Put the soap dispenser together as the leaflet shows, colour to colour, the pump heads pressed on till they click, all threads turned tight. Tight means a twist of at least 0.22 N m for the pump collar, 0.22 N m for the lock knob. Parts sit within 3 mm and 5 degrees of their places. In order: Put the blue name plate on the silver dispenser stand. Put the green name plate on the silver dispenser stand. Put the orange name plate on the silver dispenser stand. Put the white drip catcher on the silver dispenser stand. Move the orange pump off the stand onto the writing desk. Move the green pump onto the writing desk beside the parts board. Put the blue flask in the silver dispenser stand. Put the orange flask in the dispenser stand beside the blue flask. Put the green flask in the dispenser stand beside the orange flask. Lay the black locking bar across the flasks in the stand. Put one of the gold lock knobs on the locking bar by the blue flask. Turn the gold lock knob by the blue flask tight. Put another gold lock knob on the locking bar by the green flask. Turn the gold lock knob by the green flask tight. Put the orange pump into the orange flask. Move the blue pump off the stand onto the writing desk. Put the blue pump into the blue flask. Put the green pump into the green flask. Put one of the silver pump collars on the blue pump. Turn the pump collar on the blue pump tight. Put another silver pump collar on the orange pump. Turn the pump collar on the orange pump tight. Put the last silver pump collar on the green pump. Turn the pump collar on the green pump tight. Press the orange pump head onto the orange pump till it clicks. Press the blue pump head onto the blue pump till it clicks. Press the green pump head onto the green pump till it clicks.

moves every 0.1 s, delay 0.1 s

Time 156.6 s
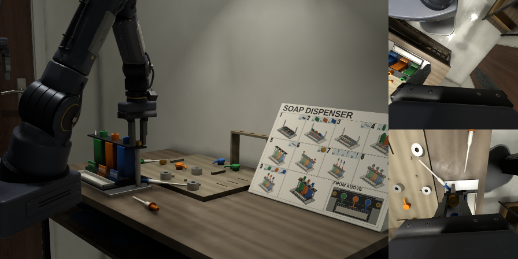C509 R459569587500600500419500441027e453457530 L341522611500600500407500537110e290455552

R500500501501555500500
R500500501500556500500
R501500501500554500500
R501500501500555500500
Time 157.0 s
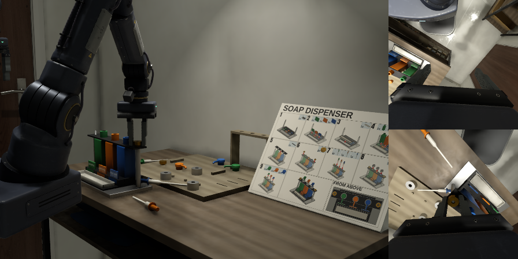C509 R459569586500600500401500516027e450456531 L341522611500600500407500537110e290455552

R501500501501555499500
R501500501501555499500
R501500501500556499500
R502500501500555500500
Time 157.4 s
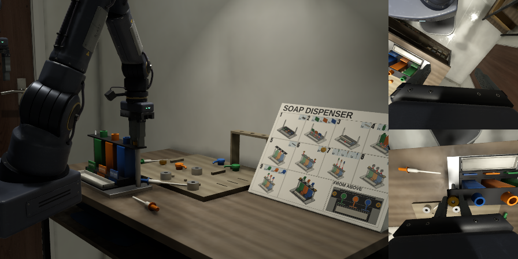C509 R459569587500600500440500580027e446455533 L341522611500600500407500537110e290455552

R502500501500556500500e486498508
R502500500501556500500
R502500500500555499500
R502500500500556499500
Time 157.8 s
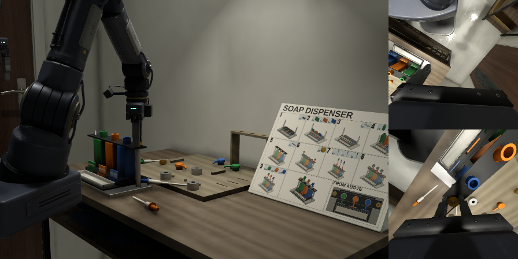C509 R459569587499600500513500599027e441454535 L341522611500600500407500537110e290455552

R502500500500556499500
R502500500500556499500
R502500499500556500500
R501500499500555500500
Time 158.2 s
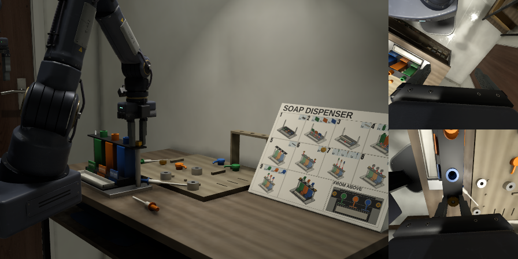C509 R459569587500600500579500561027e435454538 L341522611500600500407500537110e290455552

R501500499500556499500
R501500499500555499500
R501500499500541499500e479502513
R501500499500520499500
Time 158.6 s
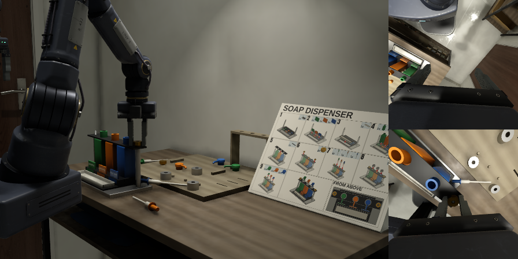C509 R459569587500600500599500487027e428454543 L341522611500600500407500537110e290455552

hold
hold
R501500499500500500510
R500500499500500500508
hold
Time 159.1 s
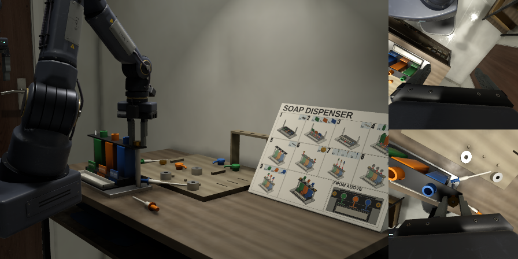C509 R459569587500600500595500470027e425454545 L341522611500600500407500537110e290455552

hold
hold
hold
R500499499500495500500
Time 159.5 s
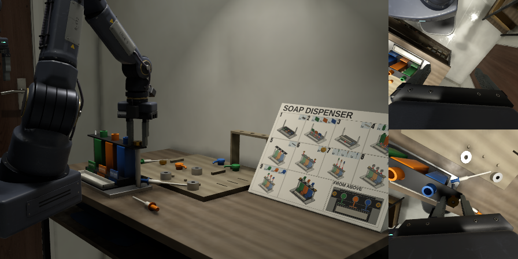C509 R459569587500600500595500470035e425454545 L341522611500600500407500537110e290455552

R500499499500476500500
R500500499500457500500
R500500499501447500500
R500499499501446500500
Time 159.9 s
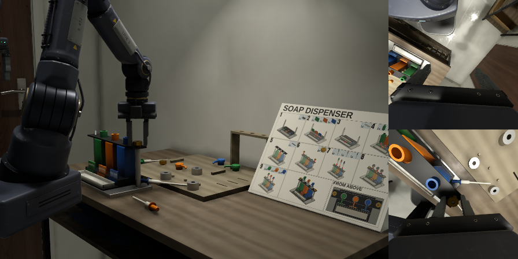C509 R459569587500600500600500510035e428454543 L341522611500600500407500537110e290455552

R500499499500445500500
R500499499500446500500
R500500499500447500500
R500499499500446500500
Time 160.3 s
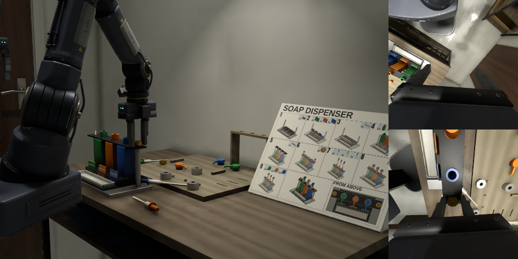C509 R459569587500600500565500576035e436454539 L341522611500600500407500537110e290455552

R500499499500445500500
R500499499501446500500
R499500499501446500500
R499500499500446500500
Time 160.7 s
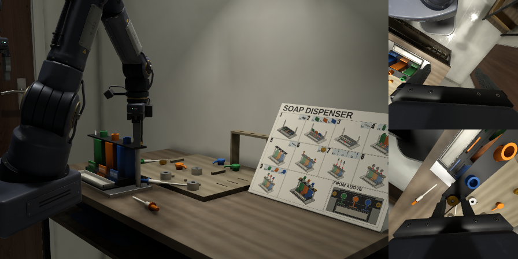C509 R459569587500600500493499600035e442454535 L341522611500600500407500537110e290455552

R500500499500445499500
R500499499500446500500
R500499498500445500500
R500499499500446500500
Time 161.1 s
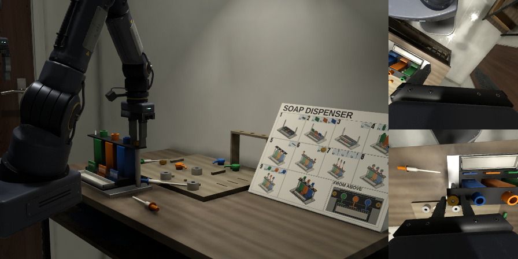C509 R459569587500600500425500566035e446455533 L341522611500600500407500537110e290455552

R499499499500446500500
R499499499500446500500
R500500499500447499500
R500500499500445499500
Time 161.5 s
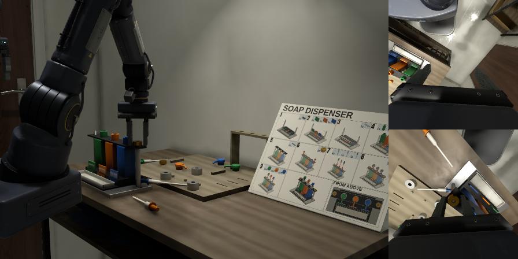C509 R459569587500600500400500495035e450456531 L341522611500600500407500537110e290455552

R500499499500446500500
R500499499500447500500
R500499499500445500500
R499500499500446500500
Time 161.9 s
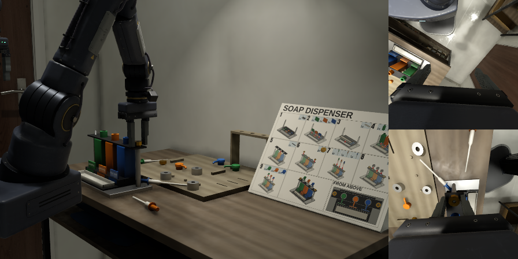C509 R459569587500600500432500427035e453457530 L341522611500600500407500537110e290455552

R499500499500446500500
R499500499500450500500
R500499499500470500500
R500499499500488500500
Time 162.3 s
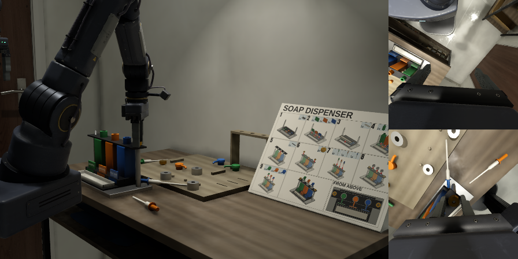C509 R459569587500600500497500400035e456458529 L341522611500600500407500537110e290455552

hold
R499499499501500500482
hold
hold
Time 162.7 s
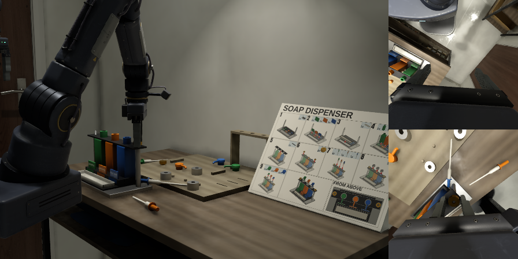C509 R459569587500600501501501400035e457459528 L341522611500600500407500537110e290455552

hold
hold
hold
R500499500500506500500
R500500500500525500500
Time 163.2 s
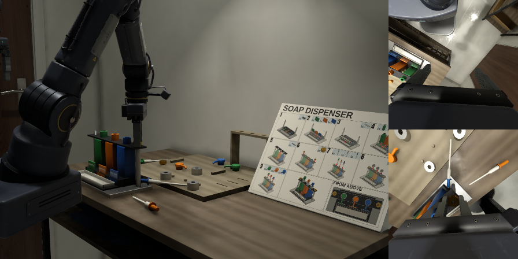C509 R459569587500600500501500400027e457459528 L341522611500600500407500537110e290455552

R500500500500545500500
R500500500500556500500
R500500500500559500500
R500500500500558500500
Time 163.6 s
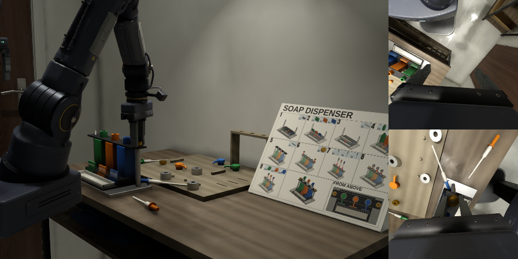C509 R459569587500600500451500413027e455458529 L341522611500600500407500537110e290455552

R500500500500559500500
R500500501500559500500
R500500501500558500500
R501500501500558500500
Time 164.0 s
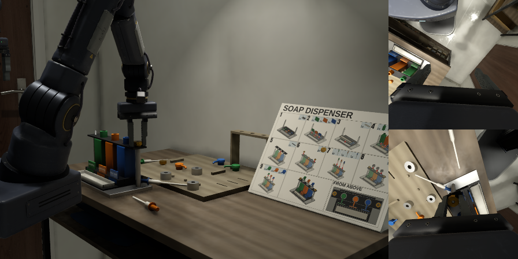C509 R459569587500600500403500476027e451457530 L341522611500600500407500537110e290455552

R501500501501558500500
R501500501501558500500
R501500501501558500500
R501500501501558500500
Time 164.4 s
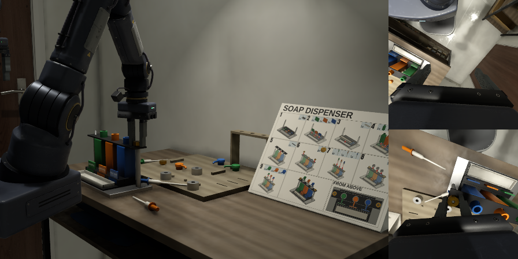C509 R459569587500600500416500554027e448456532 L341522611500600500407500537110e290455552

R501500501501558500500e486497507
R501500501501559500500
R501500500501558500500
R501500500501559500500
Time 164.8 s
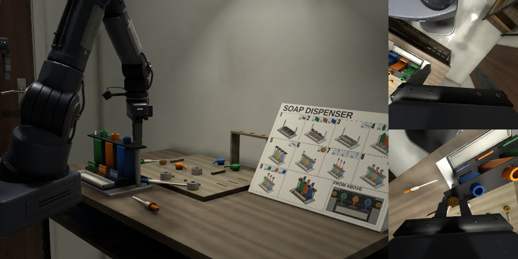C509 R459569587500600500481500598027e443454535 L341522611500600500407500537110e290455552

R501500500500559500500
R501500500500559500500
R501500500500558499500
R501500500500558499500
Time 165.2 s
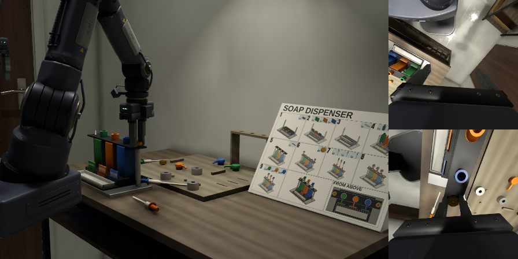C509 R459569587499600500559500581027e437454538 L341522611500600500407500537110e290455552

R501500500500555500500
R501500500500542500500
R501500500500528500500
R501500500500522500500
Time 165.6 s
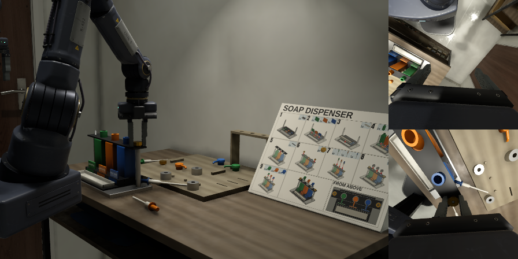C509 R459569587500600500598500521027e430454542 L341522611500600500407500537110e290455552

R501500500500519500500
R501500500500511500500
hold
hold
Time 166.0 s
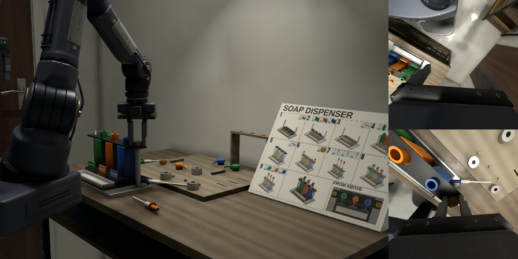C509 R459569587500600500600500497027e428454543 L341522611500600500407500537110e290455552

hold
hold
R501500500501508500500
R501500500501515500500
R501500500500512500500
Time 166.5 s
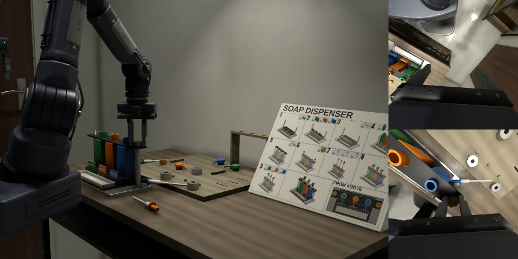C509 R459569587500600500599500489027e427454543 L341522611500600500407500537110e290455552

R501500499500505499500
hold
hold
hold
R500500499500508500500
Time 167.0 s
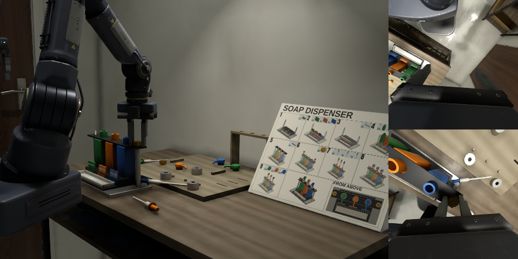C509 R459569587500600500598500482026e426454544 L341522611500600500407500537110e290455552

R500500499500514500500
R500500499500512500500e491502505
hold
hold
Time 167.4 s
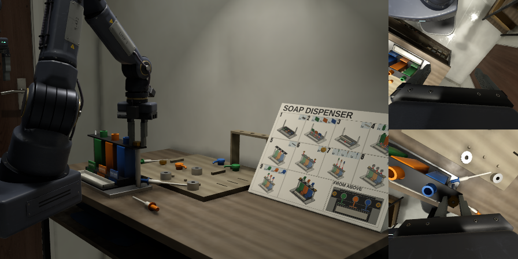C509 R459569587500600500595500470026e424455545 L341522611500600500407500537110e290455552

hold
hold
R500500499500505500500e493501505
R500500499500508500500e488502508
R500500499500507500500
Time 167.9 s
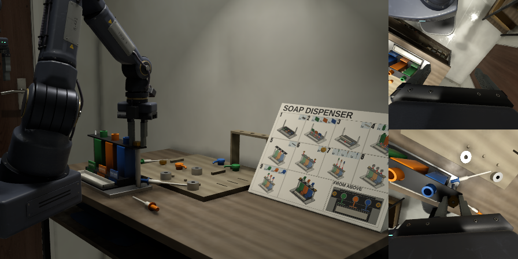C509 R459569587500600500595500468026e423455546 L341522611500600500407500537110e290455552

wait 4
R500500499500501500510
R500500499500501500509
hold
hold
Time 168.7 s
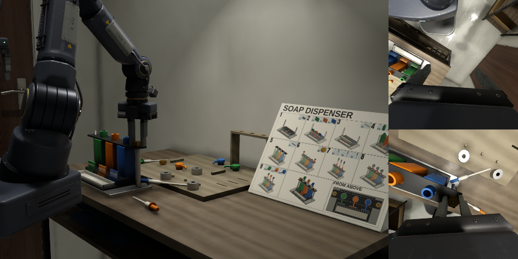C509 R459569587500600500593500463026e420455548 L341522611500600500407500537110e290455552

hold
hold
hold
hold
R500496499
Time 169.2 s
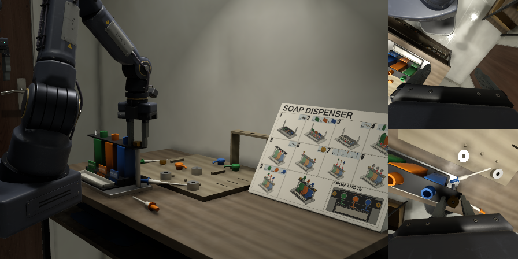C509 R459570587500600500593500462035e420455548 L341522611500600500407500537110e290455552

R501493501500499500500
R502491507501493500500
R504491516500486500500
R506494528500477500500
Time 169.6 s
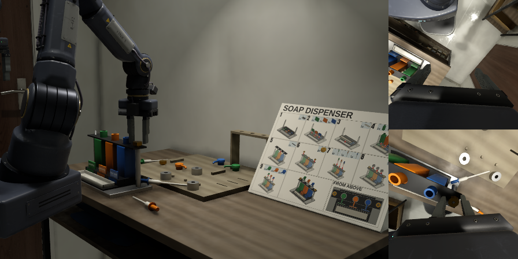C509 R460567589500600501595500468035e420455547 L341522611500600500407500537110e290455552

R508497539500469499504
R510501547500462500500
R511505552500457500500
R512507554501455500500
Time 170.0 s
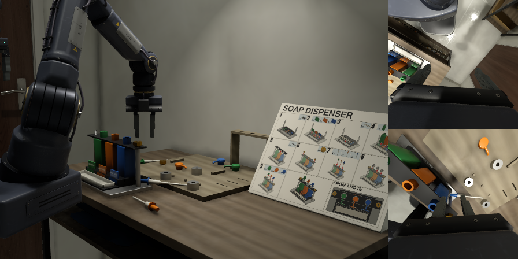C509 R463566606500600499599500513035e425459555 L341522611500600500407500537110e290455552

R512507556501454500500
R511507554501456500500
R511510555501456500500
R511515552501457500500
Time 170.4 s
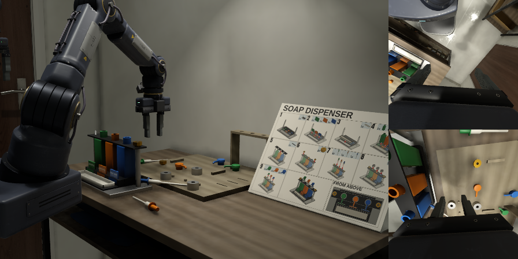C509 R468570629500600500571500570039e434470568 L341522611500600500407500537110e290455552

R511522549500460500500
R510530543500464500500
R508536537501470500500
R506535527501478500500
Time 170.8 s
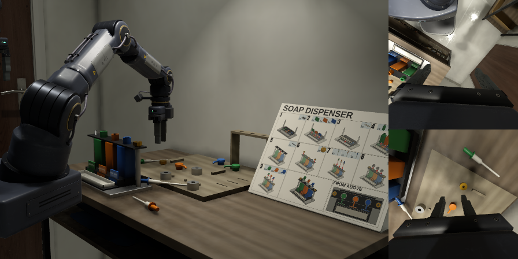C509 R472580649500600499524501597039e442489581 L341522611500600500407500537110e290455552

R504531518501485499500
R502521510501492499500
R500513504501496500500
R500505500501499500500
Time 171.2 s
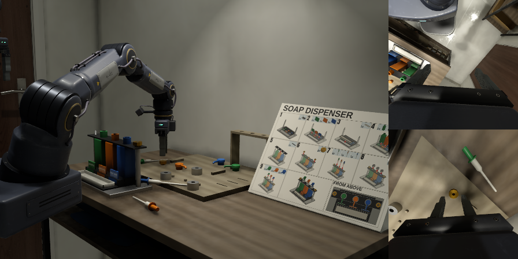C509 R473592656500600500505500600039e445505588 L341522611500600500407500537110e289455552

R500502499
hold
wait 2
R499502499
R499507499
